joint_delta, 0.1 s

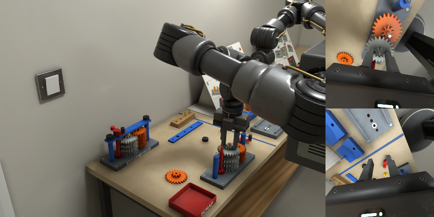R joints 108 41 -117 133 -70 0 110, 397 -269 933, 0 0 -100, -94 34 0, 35. L joints 101 -4 -109 117 -68 1 129, 367 2 905, 0 0 -100, -99 -17 0, 30. Torso joints 733. Base. Camera -69 867 1487, 58 -69 -42, -77 -64 -2

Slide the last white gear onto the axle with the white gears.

L487498491494502486495470
